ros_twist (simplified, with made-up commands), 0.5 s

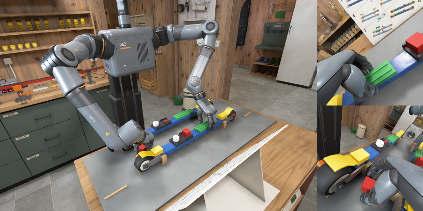R 420 -181 35, -25 -8 -97, -30 95 0, 45, tips 17 16 124, 26 78 124, 6 77 124, -13 40 67. L 523 151 73, -1 0 -100, -100 0 1, 34, tips 16 -23 123, 26 -73 124, 6 -73 124, -14 -43 56. Base. Camera 1001 -462 576, -74 50 -45, 59 81 -6

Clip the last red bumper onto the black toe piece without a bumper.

right_twist: {linear: {x: 0.000, y: 0.001, z: -0.001}, angular: {x: 0.00, y: 0.00, z: 0.00}}
right_gripper: {position: 0.011}
right_thumb: {thumb_x: 0.001, thumb_y: 0.032, thumb_z: -0.005}
right_index: {index_x: -0.002, index_y: -0.020, index_z: 0.000}
right_middle: {middle_x: 0.000, middle_y: -0.021, middle_z: -0.003}
right_ring: {ring_x: 0.000, ring_y: 0.001, ring_z: -0.003}
left_twist: {linear: {x: -0.001, y: 0.014, z: 0.052}, angular: {x: 0.00, y: 0.00, z: -0.06}}
left_gripper: {position: 0.041}
left_thumb: {thumb_x: -0.006, thumb_y: 0.068, thumb_z: 0.019}
left_index: {index_x: 0.003, index_y: -0.039, index_z: 0.008}
left_middle: {middle_x: 0.000, middle_y: -0.037, middle_z: 0.010}
left_ring: {ring_x: 0.000, ring_y: 0.003, ring_z: 0.002}
cmd_vel: {linear: {x: 0.000, y: 0.000}, angular: {z: 0.000}}
